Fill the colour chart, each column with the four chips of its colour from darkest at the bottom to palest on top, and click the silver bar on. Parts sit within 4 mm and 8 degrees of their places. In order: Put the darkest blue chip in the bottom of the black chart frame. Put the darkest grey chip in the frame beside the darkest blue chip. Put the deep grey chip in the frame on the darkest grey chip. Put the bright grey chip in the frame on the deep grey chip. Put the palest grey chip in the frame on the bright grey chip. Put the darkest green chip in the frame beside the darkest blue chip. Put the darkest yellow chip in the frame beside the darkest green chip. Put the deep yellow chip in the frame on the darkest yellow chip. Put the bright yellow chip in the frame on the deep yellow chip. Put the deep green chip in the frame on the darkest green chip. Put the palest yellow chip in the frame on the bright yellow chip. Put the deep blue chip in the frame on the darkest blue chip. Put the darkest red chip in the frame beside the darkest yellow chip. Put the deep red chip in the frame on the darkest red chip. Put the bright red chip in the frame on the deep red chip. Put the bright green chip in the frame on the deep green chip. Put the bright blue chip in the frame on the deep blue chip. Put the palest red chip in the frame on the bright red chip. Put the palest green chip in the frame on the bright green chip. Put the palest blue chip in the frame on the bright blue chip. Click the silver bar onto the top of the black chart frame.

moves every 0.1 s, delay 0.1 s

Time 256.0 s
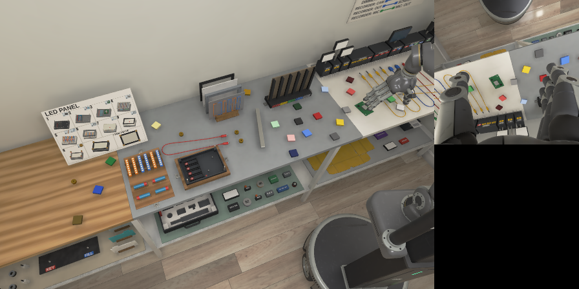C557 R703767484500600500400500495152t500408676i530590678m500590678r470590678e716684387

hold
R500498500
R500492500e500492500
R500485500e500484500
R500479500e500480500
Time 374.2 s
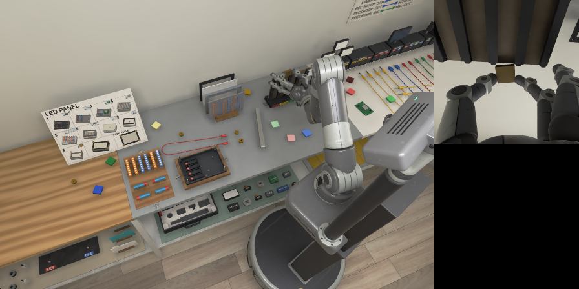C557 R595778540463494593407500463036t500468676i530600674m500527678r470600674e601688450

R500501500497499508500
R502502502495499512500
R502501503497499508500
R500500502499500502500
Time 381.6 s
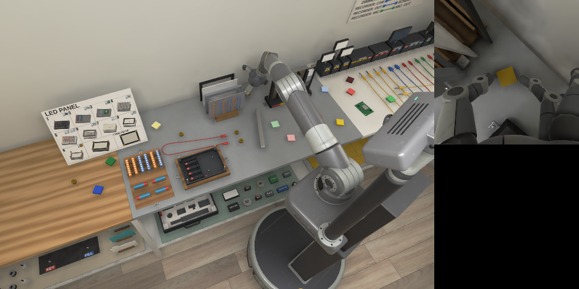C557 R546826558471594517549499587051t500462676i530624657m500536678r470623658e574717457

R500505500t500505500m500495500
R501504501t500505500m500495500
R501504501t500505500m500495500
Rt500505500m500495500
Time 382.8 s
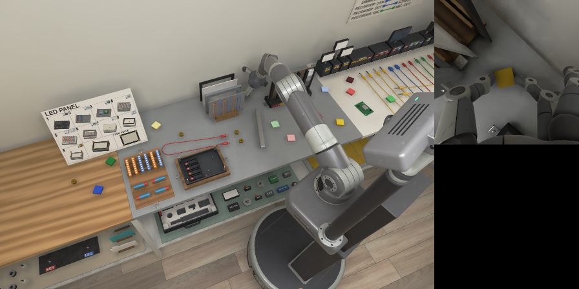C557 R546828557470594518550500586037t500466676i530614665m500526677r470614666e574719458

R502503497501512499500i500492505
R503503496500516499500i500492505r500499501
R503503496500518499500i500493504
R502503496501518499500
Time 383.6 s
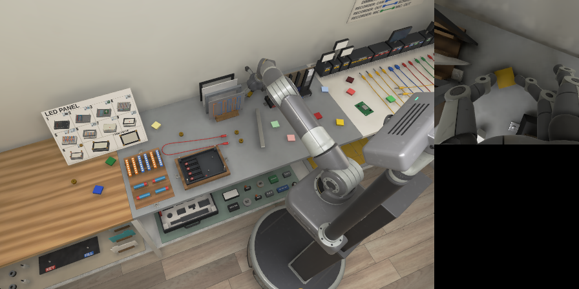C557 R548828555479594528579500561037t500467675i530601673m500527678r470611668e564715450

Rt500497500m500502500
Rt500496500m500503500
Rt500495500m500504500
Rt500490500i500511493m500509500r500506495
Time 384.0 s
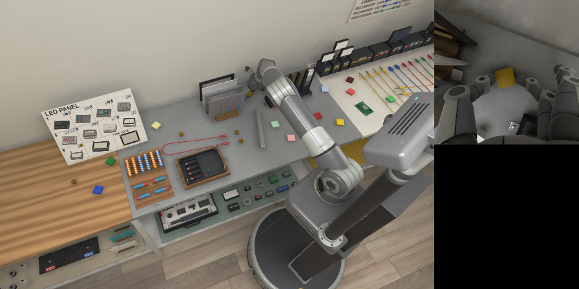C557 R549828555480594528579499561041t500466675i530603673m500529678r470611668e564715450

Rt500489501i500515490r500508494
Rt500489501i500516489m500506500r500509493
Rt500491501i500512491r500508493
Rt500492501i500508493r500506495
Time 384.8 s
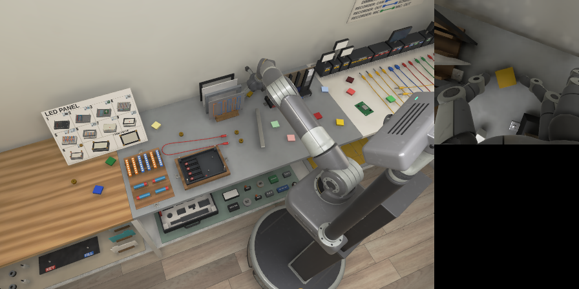C557 R548828555480594527579499561063t500452676i530625657m500538678r470623659e564715450

R500490501494493493500t500506500r500501499
R500488501492492492500t500507499
R501487501491492492500t500507499
R502487501491492492500i500500499
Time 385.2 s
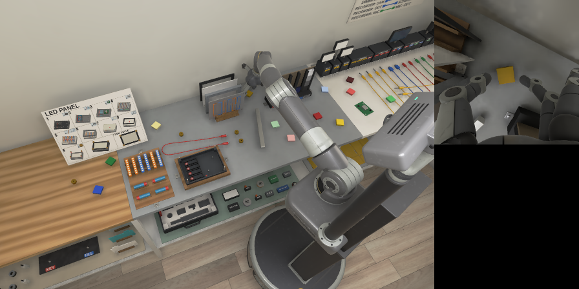C557 R548823555488598516572498569059t500456676i530624657m500538678r470625657e564719452

R502487501492491492500t500502500
R501488501492491492500i500501499
R501491500494494494500i500503497
R500496500496497497500i500503497
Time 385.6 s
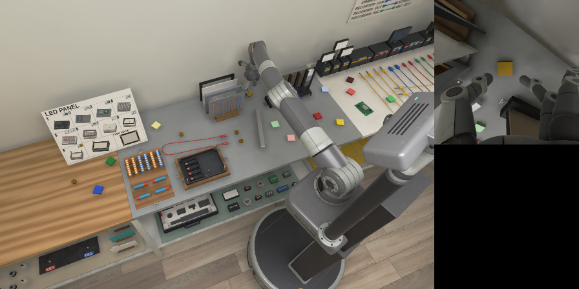C557 R549817555499600503563498578056t500459676i530621660m500538678r470625657e568728457

R500498500i500505496
Ri500503497
R500499500500500500500
Ri500504496
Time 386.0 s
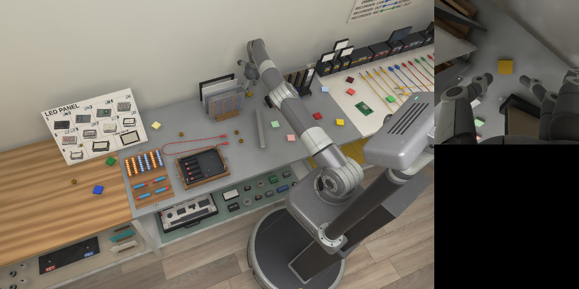C557 R550817555500600501561499579056t500459676i530621660m500538678r470625657e570732459

R500500500i500503497
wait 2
Ri500503497
R500501500
R500506499500503500500i500503497
R500513499500506500500i500506495
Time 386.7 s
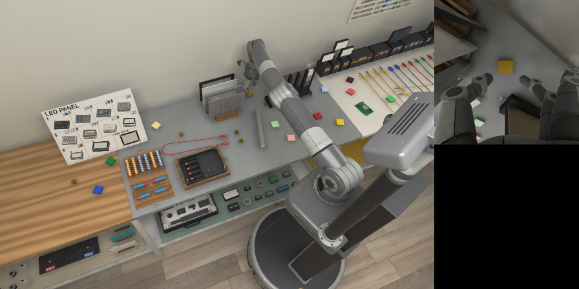C557 R550817555500600501562499579056t500459676i530618662m500538678r470625657e570732459

R500518499500507500500
R500520499500507500500t500504500m500496500
R500518500500504500500t500505500i500503497
R500513500m500495500
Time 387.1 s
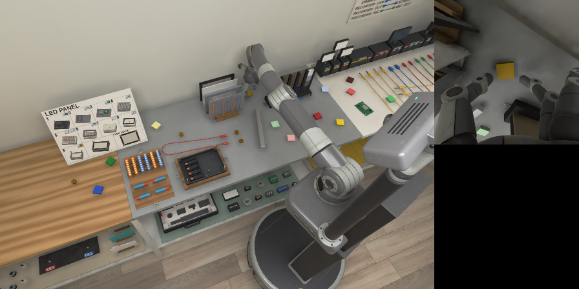C557 R550825555501600501569499572053t500460676i530624658m500536678r470625657e570735460

R500509500t500505500m500496500
R500505500500500500500t500505500m500496500
Rt500505500m500496500
Rt500505500m500496500
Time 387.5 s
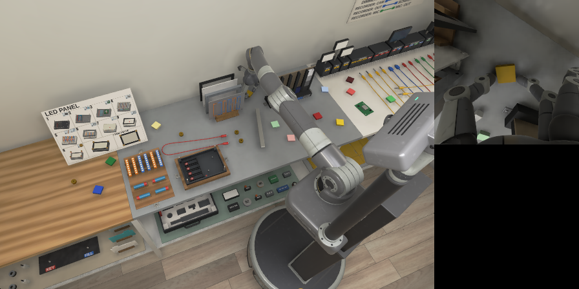C557 R549828555501600500570499572043t500465676i530621660m500531678r470625657e570738460

Rt500505500m500496500
Rt500505500m500496500
Rt500505500m500500501
Rt500503499i500503497m500497499r500499501
Rt500505499i500499501m500493498r500495505
Ri500495504r500493506
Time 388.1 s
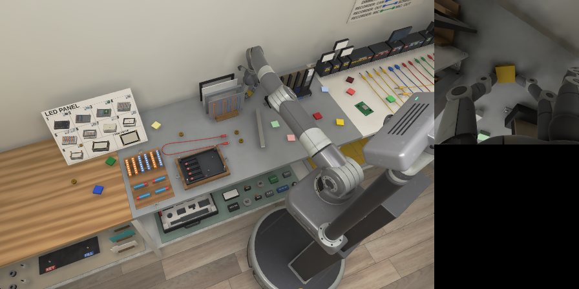C557 R549828555500600500570500572037t500468676i530621660m500528678r470624657e570738460

R501502500t500506499i500494505m500492498r500491507
R501497500i500494505r500493506
R502490500i500495504r500496503
R503479499
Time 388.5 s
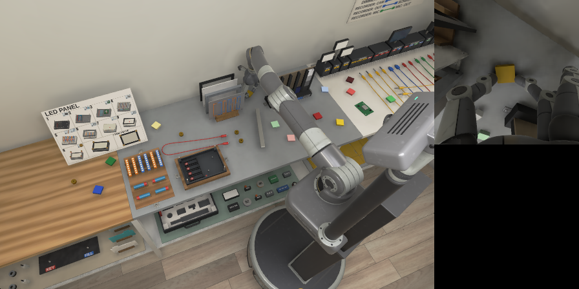C557 R550827555501600500570499572036t500468676i530614666m500527678r470612667e570738460

R504469497r500499500
R506461496
R508455495i500499501r500497502
R511451494r500494504
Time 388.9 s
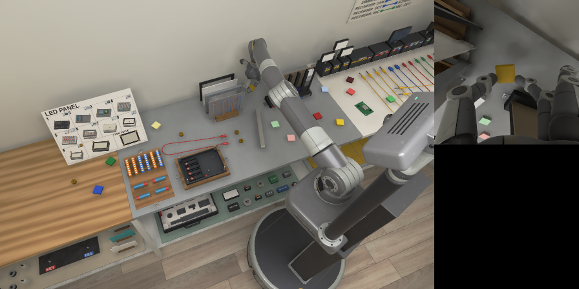C557 R552812554500600501570499572036t500468676i530612668m500527678r470610668e569728458

R512450493500499499500e499471489
R512455493501495497500r500497502
R509462493502491495500
R507472495504487493500
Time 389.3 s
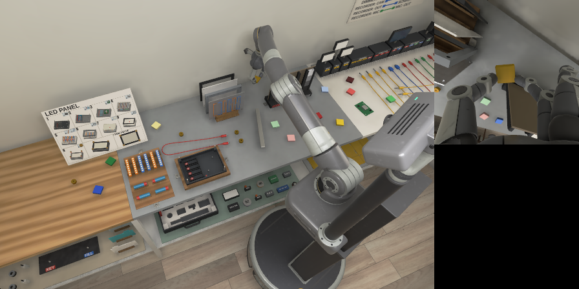C557 R557792551503600503566496575036t500469676i530611668m500527678r470606672e568714452

R505481496505485492500
R504487497505485492500
R503488497506484492500
R503488497506484492500
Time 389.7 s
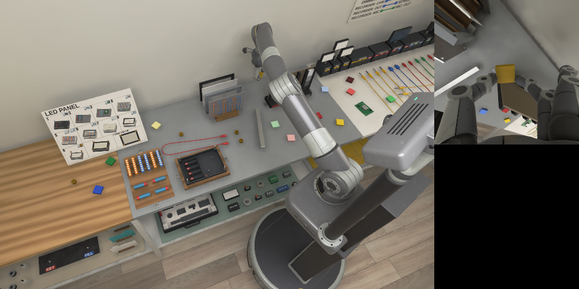C557 R559784550512599513546483587036t500469676i530611668m500527678r470606671e564705445

R503488496506485492500
R504489496507485492500
R505489496507485493500
R504488496507485493500
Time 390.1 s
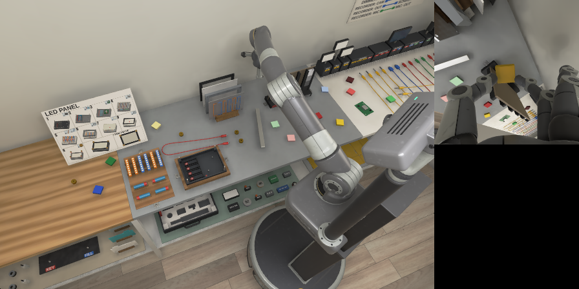C557 R561779548518595526521470593036t500469676i530611668m500527678r470606671e561696435

R504488496508485493500
R504488496508485493500
R505488496508485493500
R506489496508485494500e501482478
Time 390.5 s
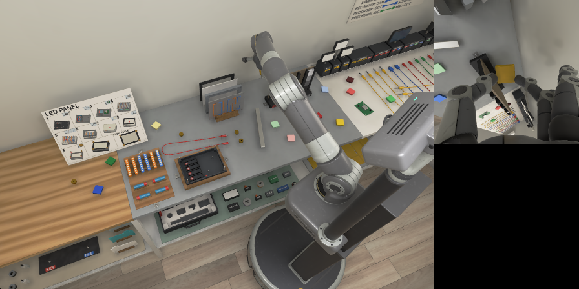C557 R563773547519589542496458591036t500469676i530611668m500527678r470606671e560687425

R506489496508485494500
R506488495509486493500
R506488495509486493500
R507488495509486494500
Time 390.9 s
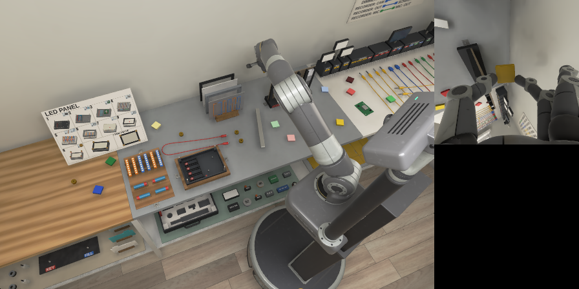C557 R566768545516580557471449581036t500469676i530611668m500527678r470606671e562679415

R508488496509486494500
R508488496510486494500
R508488495510486494500
R509489494510486494500
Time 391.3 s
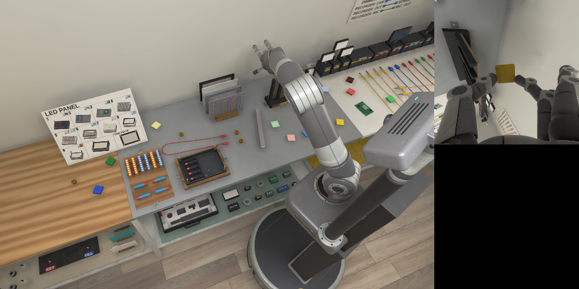C557 R569763544509570571450441564036t500469676i530611668m500527678r470606671e568671407

R510489495511487494500
R511489495511487494500
R511489494511487494500
R513489494512488494500
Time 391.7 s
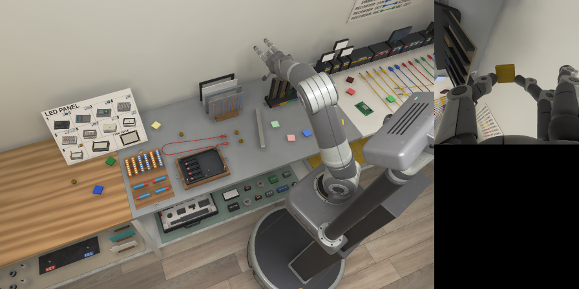C557 R573757542498557582433438541036t500469676i530611668m500527678r470606671e576665402

R514490494512488494500
R514491493512488493500
R517493493513489493500
R518497493513490493500
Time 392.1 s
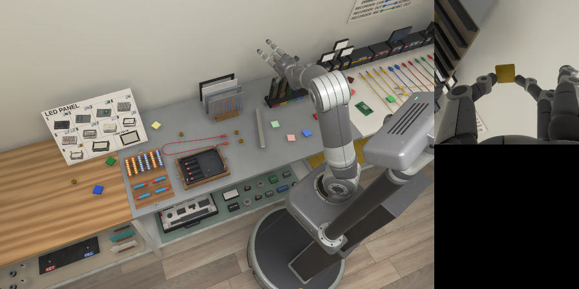C557 R579753539487541590421441516036t500469676i530611668m500527678r470606671e583661401

R518500493513490493500
R519505494514491492500
R519510494514492491500
R516515496514492490500
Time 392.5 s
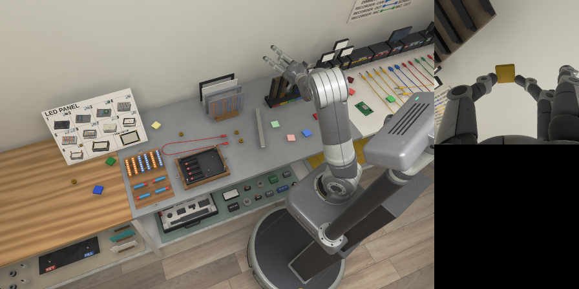C557 R587753536478525594414450493036t500469676i530611668m500527678r470606671e584662406

R514518497514493490500
R513521499514494489500
R511522500514495489500
R509523502513495488500
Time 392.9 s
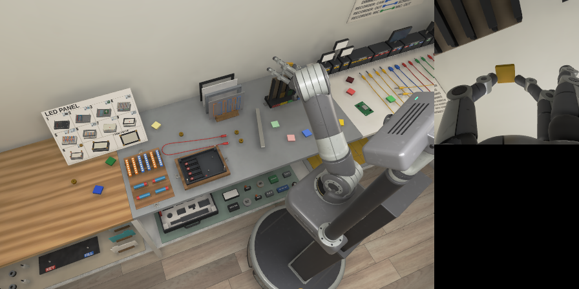C557 R593761535471509595409468475036t500469676i530611668m500527678r470606671e577673421

R508523504513496487500
R505522505512496488500
R503519506509497490500
R501515507507498492500
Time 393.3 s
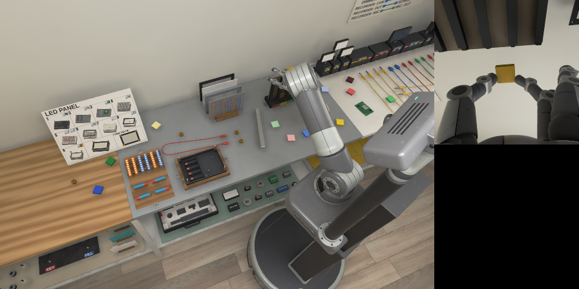C557 R595770536465498594407490465036t500469676i530611668m500527678r470606671e574688438

R499511506505499494500
R499507505503499496500
R500504503
R500501502501500499500
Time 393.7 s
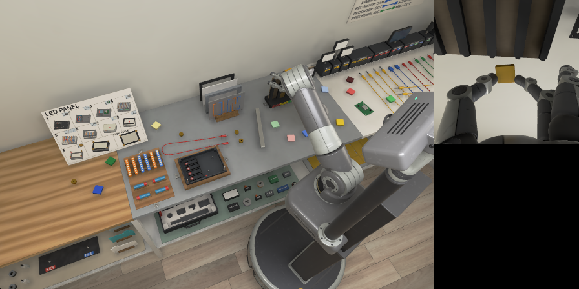C557 R595774539463495593407500463036t500469676i530611668m500527678r470606671e574695445

hold
hold
hold
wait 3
R500504500
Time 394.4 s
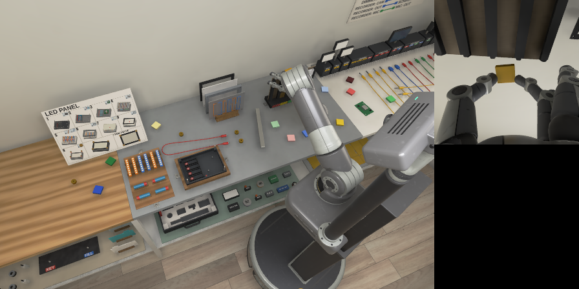C557 R595774539463495593407501463036t500469676i530611668m500527678r470606671e574696445

R500508501499501501500
R500508502
R500506501
R499503499500500501500
